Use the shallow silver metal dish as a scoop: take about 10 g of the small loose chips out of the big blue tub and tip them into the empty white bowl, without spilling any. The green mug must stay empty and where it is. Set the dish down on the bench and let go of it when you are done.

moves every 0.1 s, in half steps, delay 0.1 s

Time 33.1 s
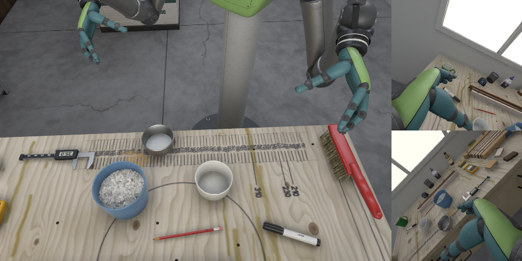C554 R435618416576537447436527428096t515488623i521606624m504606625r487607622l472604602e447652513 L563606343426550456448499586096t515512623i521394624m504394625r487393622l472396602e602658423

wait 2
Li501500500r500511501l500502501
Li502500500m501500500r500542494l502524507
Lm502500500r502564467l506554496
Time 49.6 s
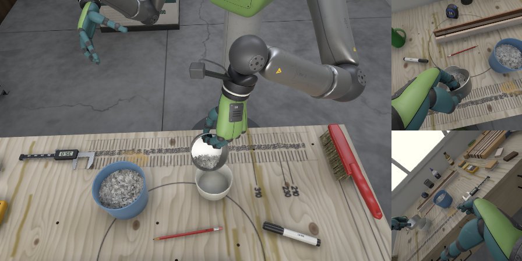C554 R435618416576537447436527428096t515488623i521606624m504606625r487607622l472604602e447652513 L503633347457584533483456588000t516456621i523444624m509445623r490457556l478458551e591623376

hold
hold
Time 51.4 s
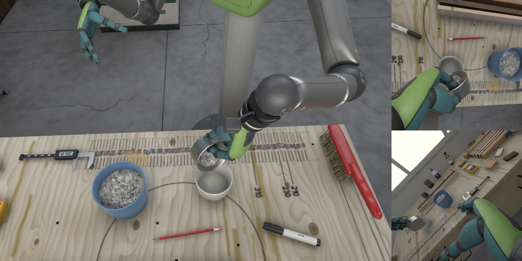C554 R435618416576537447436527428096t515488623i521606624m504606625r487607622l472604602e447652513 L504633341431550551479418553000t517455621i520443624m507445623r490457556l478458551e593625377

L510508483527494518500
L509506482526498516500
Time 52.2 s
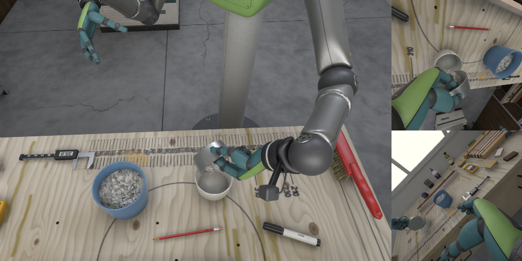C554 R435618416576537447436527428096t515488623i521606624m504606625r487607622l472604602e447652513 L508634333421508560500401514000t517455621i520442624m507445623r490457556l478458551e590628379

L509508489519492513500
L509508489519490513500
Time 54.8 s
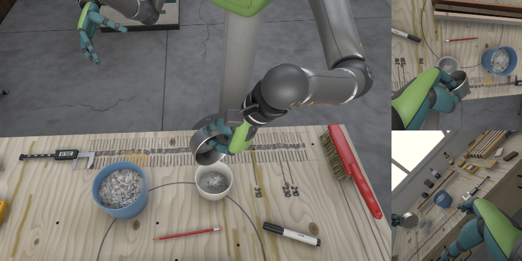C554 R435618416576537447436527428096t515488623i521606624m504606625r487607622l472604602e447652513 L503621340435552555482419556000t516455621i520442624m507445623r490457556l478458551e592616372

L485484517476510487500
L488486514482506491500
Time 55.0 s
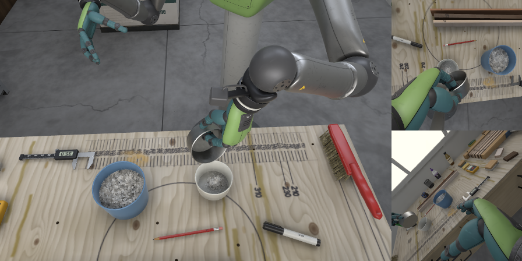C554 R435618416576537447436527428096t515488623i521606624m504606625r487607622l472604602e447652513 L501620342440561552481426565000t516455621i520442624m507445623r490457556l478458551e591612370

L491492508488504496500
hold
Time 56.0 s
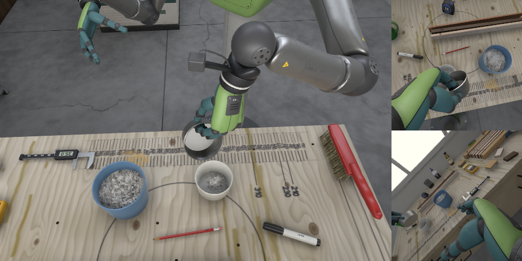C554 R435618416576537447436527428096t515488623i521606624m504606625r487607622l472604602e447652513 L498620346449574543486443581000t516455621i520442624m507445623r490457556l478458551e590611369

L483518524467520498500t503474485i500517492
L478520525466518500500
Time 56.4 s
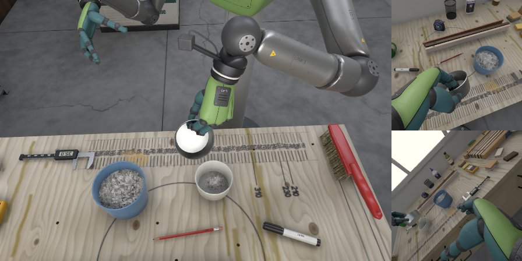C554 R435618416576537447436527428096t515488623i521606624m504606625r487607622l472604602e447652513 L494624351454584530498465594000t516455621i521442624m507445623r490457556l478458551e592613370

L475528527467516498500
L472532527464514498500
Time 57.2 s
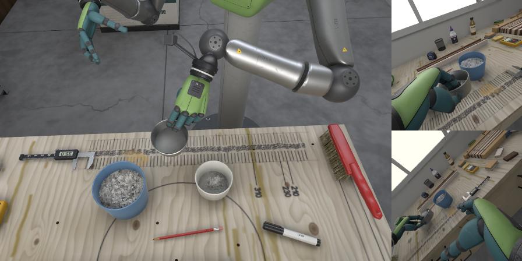C554 R435618416576537447436527428096t515488623i521606624m504606625r487607622l472604602e447652513 L481641361460591490516517597000t516456621i525443624m506444623r490457556l478458551e587622375

L465580527464508498500e476540524
L472576519474506498500e483538524
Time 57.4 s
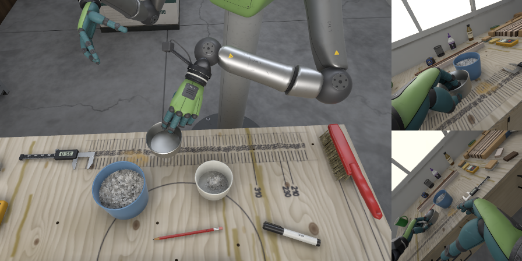C554 R435618416576537447436527428096t515488623i521606624m504606625r487607622l472604602e447652513 L477649364460589479519530594000t516455621i524443624m506444623r490457556l478458551e585626376

L487560509487502499500i497514493m499515491e494526519
L495548503e500518514
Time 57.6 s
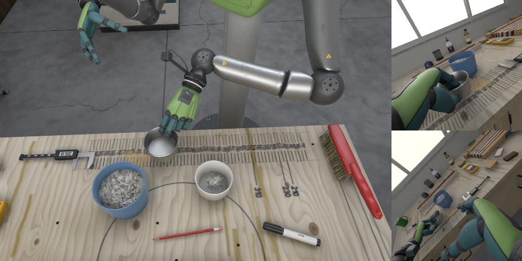C554 R435618416576537447436527428096t515488623i521606624m504606625r487607622l472604602e447652513 L474657365460588473521537590000t515455621i523442625m506444623r490457556l478458551e582630379

L500540500498500501500e504512509
L502536499t504474485i498515493m496517489
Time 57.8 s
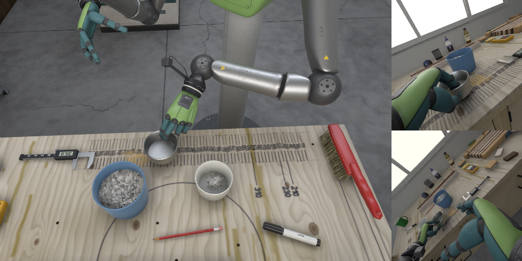C554 R435618416576537447436527428096t515488623i521606624m504606625r487607622l472604602e447652513 L474662366460587472521538590000t516455621i523442624m509445623r490457556l478458551e582632381

L502536499
L500522500
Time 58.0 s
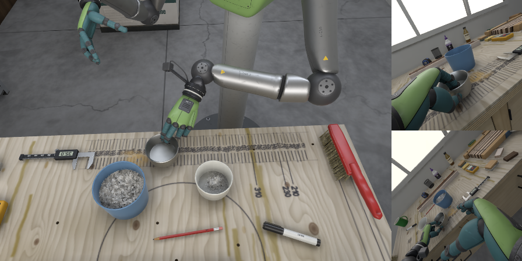C554 R435618416576537447436527428096t515488623i521606624m504606625r487607622l472604602e447652513 L474666365460587472521538590000t516455621i523442624m507445623r490457556l478458551e583633382

L500508500i498515494m498515491
hold
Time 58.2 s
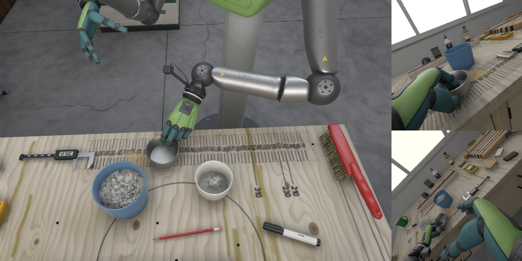C554 R435618416576537447436527428096t515488623i521606624m504606625r487607622l472604602e447652513 L474667365460587472521539590000t516455621i523442624m506445623r490457556l478458551e583634383

hold
Lt503477488i497512495m495517490
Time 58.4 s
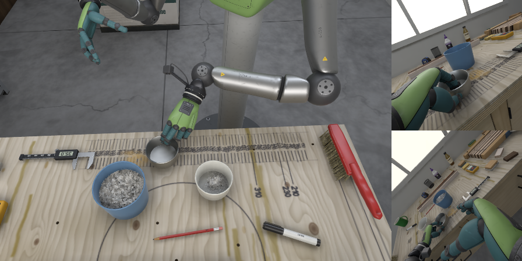C554 R435618416576537447436527428096t515488623i521606624m504606625r487607622l472604602e447652513 L474667365460587472520538590000t517455621i524443624m509445623r490457556l478458551e583634383

Lt501489495i499506498m497508496
Lt500501500i499500500m501500500
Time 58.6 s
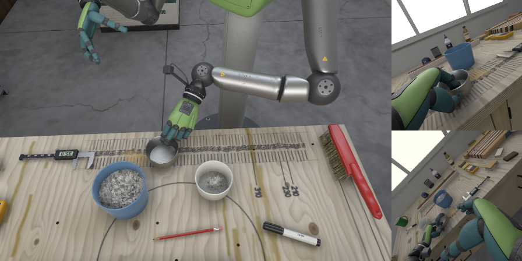C554 R435618416576537447436527428096t515488623i521606624m504606625r487607622l472604602e447652513 L474667365460587472520538590000t517455621i524442624m509445623r490457556l478458551e583634383

L500504500t500501500i500499500m501499500
Lt500502500i500498500m501499500
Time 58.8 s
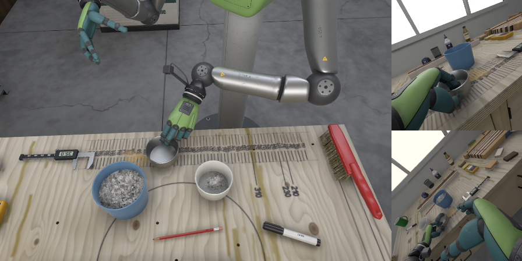C554 R435618416576537447436527428096t515488623i521606624m504606625r487607622l472604602e447652513 L474667365460587472520538590000t517457621i524441625m509444624r490457556l478458551e583634383

Lt500502500i500498500m500498500
Lt500504500i500496500m501497499
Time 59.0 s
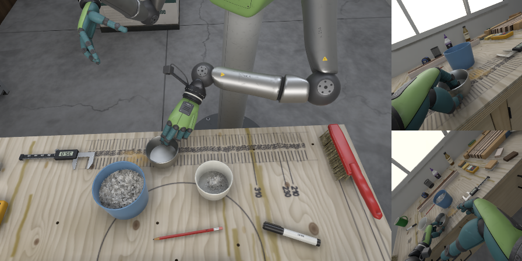C554 R435618416576537447436527428096t515488623i521606624m504606625r487607622l472604602e447652513 L474668365460587472520538590001t517458621i524440625m510443624r490457556l478458551e583634383

Lm501497499
L500498500t499504501i500498500m500498500r500501502l500501501
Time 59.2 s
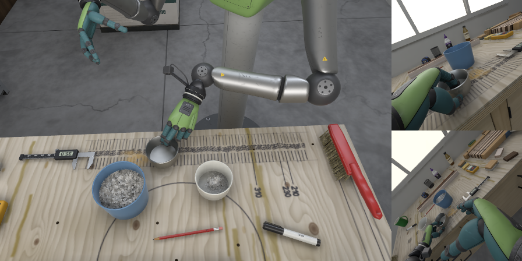C554 R435618416576537447436527428096t515488623i521606624m504606625r487607622l472604602e447652513 L474668365460587472521538590005t517460621i524438625m510441623r490457556l478458551e583634383

L500482500t499510502i500494500m499494501r500502504l500501503
L501460502t498511503i500496501m499494502r500503505
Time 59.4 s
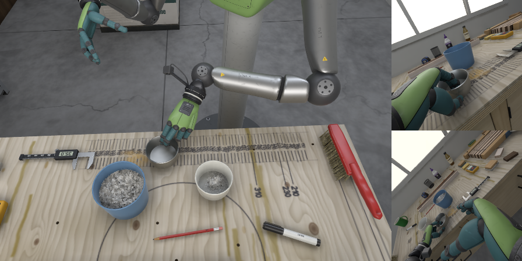C554 R435618416576537447436527428096t515488623i521606624m504606625r487607622l472604602e447652513 L474667366460587472521538590009t517462622i524437625m510439623r490457557l478459551e583634383

L504442502m498494502r500502506l501502506
L506434505t499505501m497498501r500500504l500500504e499476481
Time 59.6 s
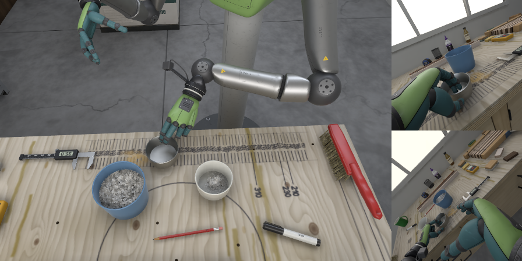C554 R435618416576537447436527428096t515488623i521606624m504606625r487607622l472604602e447652513 L474662366460587472521538590021t516470624i524433625m509435624r490459560l478460554e583633382

L517430515t500508500i499495500m497494500r500500504l500500503
L533426526t500511500i499491500m498490500l500500502
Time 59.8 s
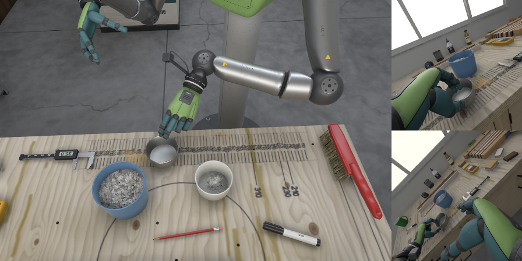C554 R435618416576537447436527428096t515488623i521606624m504606625r487607622l472604602e447652513 L475655367460587472521538590024t515472624i524433626m507433625r490459563l478460557e583631380

L538436530t500510500r500500502l501501502
L534454528r500500502
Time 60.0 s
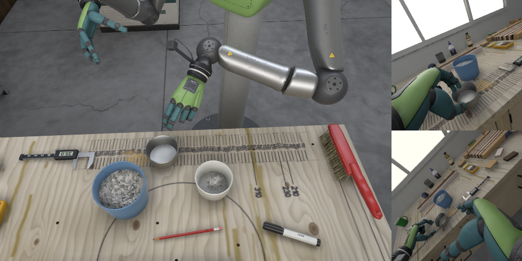C554 R435618416576537447436527428096t515488623i521606624m504606625r487607622l472604602e447652513 L479647370460587472521539590037t515479624i524427626m506427625r490460564l478460558e584629379

L523474518i500498500
L510490508
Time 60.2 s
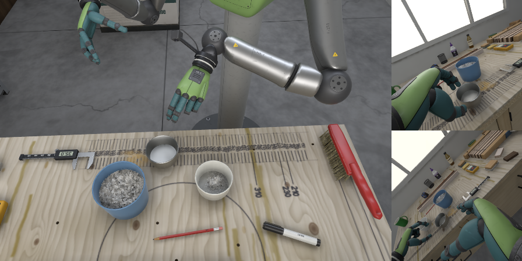C554 R435618416576537447436527428096t515488623i521606624m504606625r487607622l472604602e447652513 L483643373460587472521539590044t515483624i523424626m506424625r490460566l479461559e586628378

hold
hold
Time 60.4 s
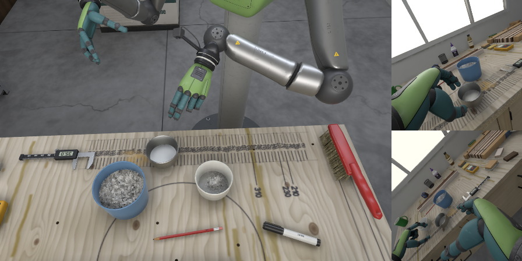C554 R435618416576537447436527428096t515488623i521606624m504606625r487607622l472604602e447652513 L483642373460587472521538590044t515483624i523424626m506423625r490460566l479461559e587628378

hold
hold
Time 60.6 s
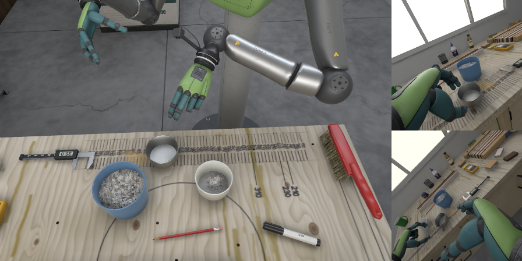C554 R435618416576537447436527428096t515488623i521606624m504606625r487607622l472604602e447652513 L483642373460587472521538590045t515483624i523423626m506423625r490460566l479461559e586628378

hold
hold
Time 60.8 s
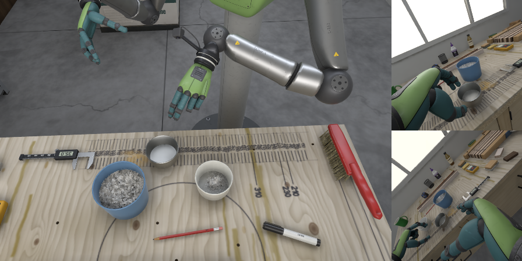C554 R435618416576537447436527428096t515488623i521606624m504606625r487607622l472604602e447652513 L483642373460587472521538590045t515483624i523423626m506423625r490460566l479461559e586628378

hold
hold
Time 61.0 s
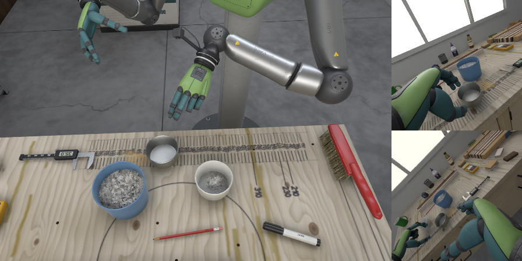C554 R435618416576537447436527428096t515488623i521606624m504606625r487607622l472604602e447652513 L483642373460587472521538590045t515483624i523423626m506423625r490460566l479461559e586628378

done
